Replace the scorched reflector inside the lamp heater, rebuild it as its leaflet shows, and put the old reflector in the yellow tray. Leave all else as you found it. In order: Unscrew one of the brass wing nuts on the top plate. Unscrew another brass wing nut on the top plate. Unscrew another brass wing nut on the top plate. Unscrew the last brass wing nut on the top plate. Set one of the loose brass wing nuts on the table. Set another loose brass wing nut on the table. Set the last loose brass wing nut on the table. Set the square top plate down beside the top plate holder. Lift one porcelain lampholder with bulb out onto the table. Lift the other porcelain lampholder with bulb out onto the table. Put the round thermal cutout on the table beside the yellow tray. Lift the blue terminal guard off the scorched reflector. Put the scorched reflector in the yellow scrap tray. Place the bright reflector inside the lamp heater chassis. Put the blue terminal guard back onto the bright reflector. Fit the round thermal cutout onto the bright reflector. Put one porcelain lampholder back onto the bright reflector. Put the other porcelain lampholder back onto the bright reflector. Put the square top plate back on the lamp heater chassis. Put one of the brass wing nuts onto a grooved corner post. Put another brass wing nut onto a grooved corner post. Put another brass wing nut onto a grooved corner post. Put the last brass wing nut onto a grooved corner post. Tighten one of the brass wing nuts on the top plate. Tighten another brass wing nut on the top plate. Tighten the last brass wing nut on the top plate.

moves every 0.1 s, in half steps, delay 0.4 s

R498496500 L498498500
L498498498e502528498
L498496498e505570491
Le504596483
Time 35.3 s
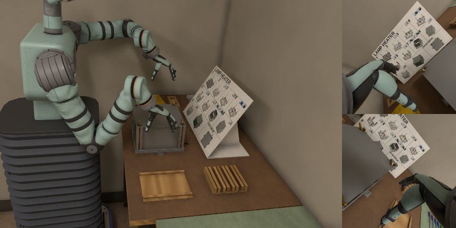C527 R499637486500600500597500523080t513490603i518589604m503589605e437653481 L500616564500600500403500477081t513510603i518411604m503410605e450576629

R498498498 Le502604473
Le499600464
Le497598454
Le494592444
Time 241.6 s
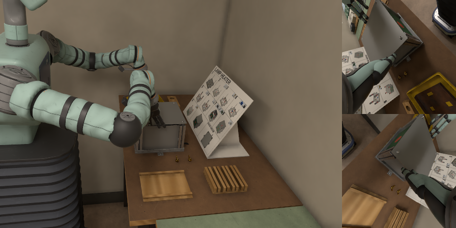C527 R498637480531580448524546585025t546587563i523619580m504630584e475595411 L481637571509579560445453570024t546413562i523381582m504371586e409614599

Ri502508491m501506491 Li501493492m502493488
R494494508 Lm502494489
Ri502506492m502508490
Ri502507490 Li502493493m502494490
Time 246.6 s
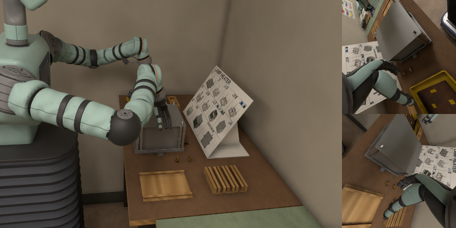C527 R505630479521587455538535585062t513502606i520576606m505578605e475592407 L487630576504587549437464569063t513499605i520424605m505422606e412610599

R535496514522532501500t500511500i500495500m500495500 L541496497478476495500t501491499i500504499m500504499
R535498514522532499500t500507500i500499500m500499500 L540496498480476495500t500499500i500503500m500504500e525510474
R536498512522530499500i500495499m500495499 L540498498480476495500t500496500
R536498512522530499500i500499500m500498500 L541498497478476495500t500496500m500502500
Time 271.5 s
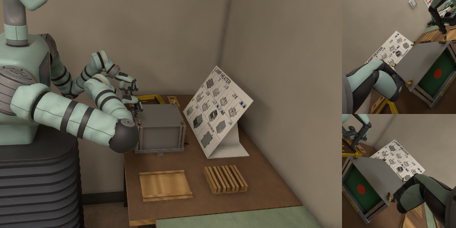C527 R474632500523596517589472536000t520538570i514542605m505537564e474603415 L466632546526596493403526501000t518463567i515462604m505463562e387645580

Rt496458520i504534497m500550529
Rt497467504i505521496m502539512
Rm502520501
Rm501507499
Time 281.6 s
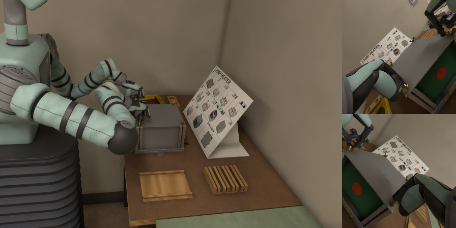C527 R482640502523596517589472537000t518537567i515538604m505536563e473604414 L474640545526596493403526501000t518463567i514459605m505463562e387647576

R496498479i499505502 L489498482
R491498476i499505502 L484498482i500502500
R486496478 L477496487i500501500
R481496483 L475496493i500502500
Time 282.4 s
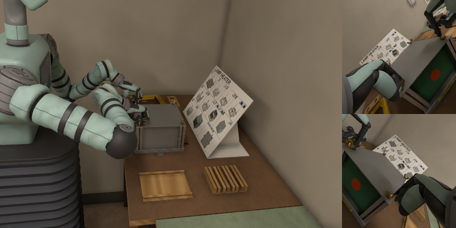C527 R481640498523596517589472536000t518537568i514545606m505536563e473605411 L471640542526596493404526501000t518463567i514454606m505463562e385648575

R484496517 L493496525
R489496524i501494498 L499496530i500508498
R495496531i501493498 L507498527i501506498
R502498534i501495499 L514498524
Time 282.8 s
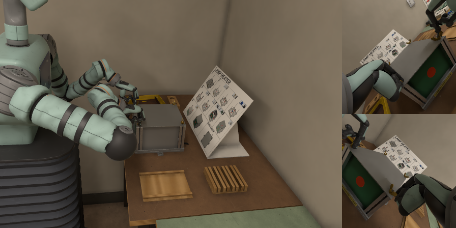C527 R477640497523596517589472536000t518537568i513547607m505536563e472606411 L467640542526596492404526501000t518463567i513451607m505463562e381648575

R509498524 L519498517
R514498513i500498499 L519498506i499500500
R517498506i500501500 L516498498
R514498502 L514498493
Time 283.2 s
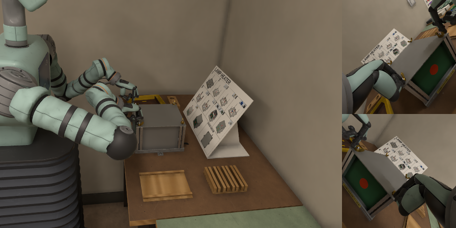C527 R476640501523596517589472536000t518537568i515540604m505536563e473607417 L468640547526596493404526501000t518463567i515464603m505463562e381647578

R513498499 L512498492i499498501
R511498496i499506503 L510498492i499497501
R510498493i498507503 L508498488i499496502
R510498493i498508503 L506498487i499494502
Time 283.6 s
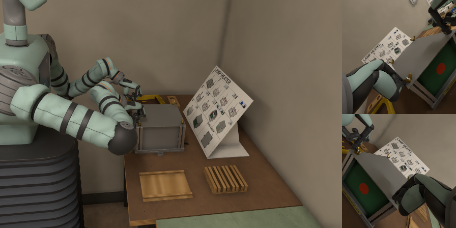C527 R478640504523596517589472537000t518537567i516533602m505536563e473606417 L471640549526596493403526501000t518463567i515466602m505463562e383647578

R510498492 L506498487
Ri499506502 Li498492503
Ri498507502 L503500488i497489504
Ri498508502 Li497488504
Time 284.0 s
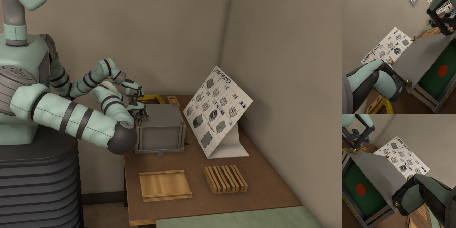C527 R480640504523596517589472537000t518537567i516534602m505536563e473606416 L473640548526596493404526501000t518464568i515465603m505463562e386647577

Li497489503
Ri498509503 Li498492502
Li498491502
Ri498509503
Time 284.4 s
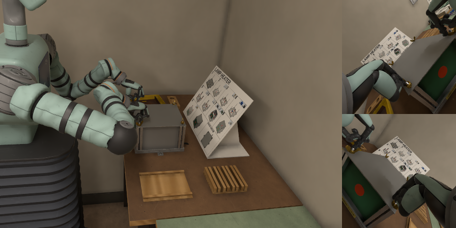C527 R481640504523596517589472537000t518536568i515536603m505536563e473605415 L473640547526596493404526501000t518463567i515464603m505463562e386647577

Ri498511503
Ri498512503 Li498492502
R504498491
R505498489
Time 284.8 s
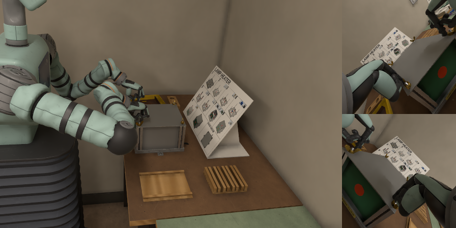C527 R481640504523596517589472537000t518537568i515537604m505536563e473605415 L473640547526596493404526501000t518463567i514460605m505463562e386647576

R507498490i498510502
Re502490496 Li500501500
Li501506499
Li501508498
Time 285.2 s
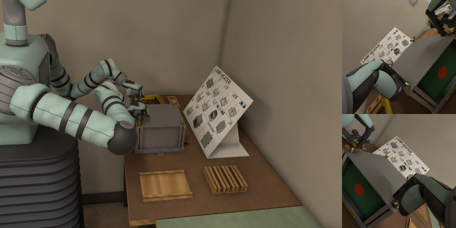C527 R481640503523596517589472537000t518537568i514541605m505536563e473605415 L473640547526596493404526501000t518463567i514456606m505463562e386647576

Ri498509502 Li501508498
Li501508498
R501498492
R500498489
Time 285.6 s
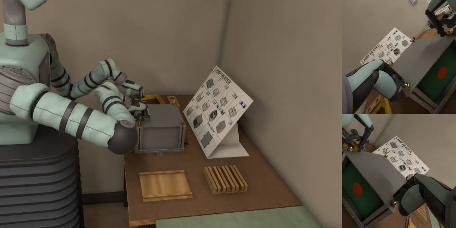C527 R482640503523596517589472537000t518537568i514541605m505536563e473604415 L474640546526596493404526501000t518463567i513452607m505463562e386647576

R501498487i498507502
R503498488 Li501507498
Ri499505501
R502498490i499506501 Li501508497
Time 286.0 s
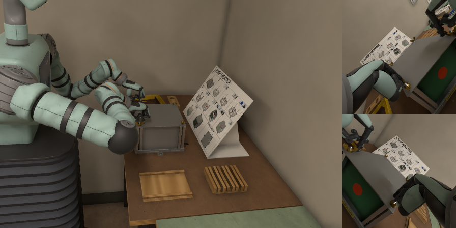C527 R482640503523596517589472537000t518537568i514542605m505536563e473604415 L474640547526596493404526501000t518463567i514455606m505463562e386647576

Ri498507502 Li501508497
hold
Ri499503501
Ri500496499
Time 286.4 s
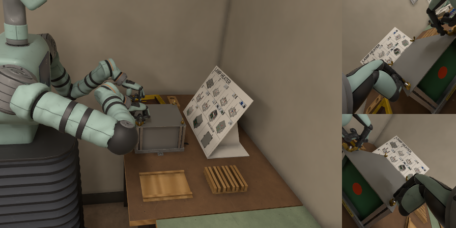C527 R482640502523596517589472537000t518537568i514543605m505536563e473604414 L474640547526596493404526501000t518463567i514458605m505463562e386647576

Ri501493498
R495496498i501493498
R493496497i501492498 Li501503499
Ri501494498
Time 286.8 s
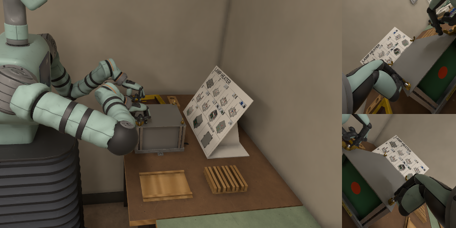C527 R483640501523596517589472537000t518537568i513549607m505536563e473604413 L474640547526596493403526501000t518463567i515462604m505463562e386647576

Ri501492498 Li500502499
Li500502499
Ri502491497
R494498493
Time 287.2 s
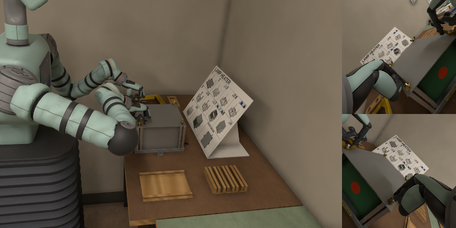C527 R482640501523596517589472536000t518537568i513546606m505536563e473604413 L474640547526596493403526501000t518463567i515462604m505463562e386647576

R494498489i502490497
R491496485i501489496
R492496488
Ri501488496
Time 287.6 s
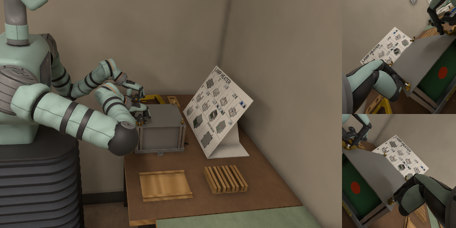C527 R483640501523596517589472536000t518537568i514545606m505536563e473604413 L474640547526596493403526501000t518463567i515462604m505463562e386647576

Ri501494497 Li500501500
Ri501495498
Ri501497499
Ri500498499 Li500501500
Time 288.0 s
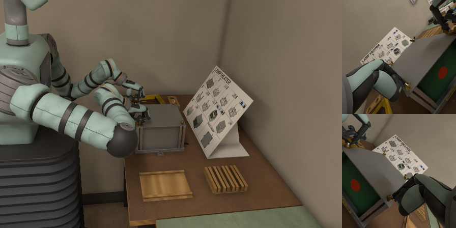C527 R482640499523596517589472536000t518537568i515538604m505536563e473604412 L474640547526596493404526501000t518463567i515462604m505463562e386647576

R494498495i500498499 Li500501500
R492498490i500497499 Li500499500
R491498487i501496498
Ri500498499
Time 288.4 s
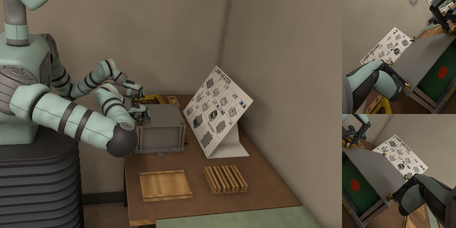C527 R482640499523596517589472536000t518537567i515537604m505536563e473604412 L474640547526596493403526501000t518463567i515462604m505463562e386647576

R495498496i500499500
hold
R497496497i500501501 Li500499500
hold
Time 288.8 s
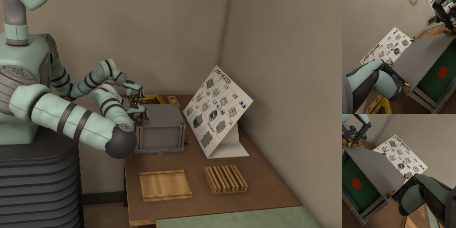C527 R481640498523596517589472537000t518537567i515535603m505536563e473604410 L474640547526596493403526501000t518463567i515461604m505463562e386647576

Ri500501500
Ri499503501 Li500498500
hold
R499498497i499502501
R502498496i500502501
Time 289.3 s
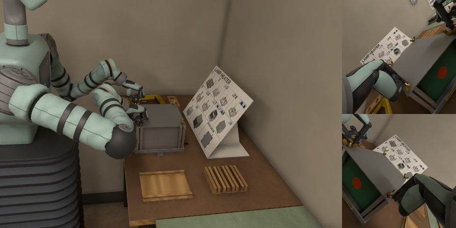C527 R481640498523596517589472537000t518537567i515537603m505536563e473604410 L474640547526596493403526501000t518463567i515461604m505463562e386647576

hold
hold
Li499498500
R497496497 Li499497501
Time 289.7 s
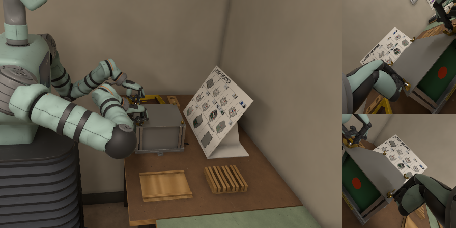C527 R481640498523596517589472537000t518537568i515539604m505536563e473604410 L474640547526596493403526501000t518463567i515461604m505463562e386647576

R492496494
R488498492
R491498491 Li500498500
R494498493
hold
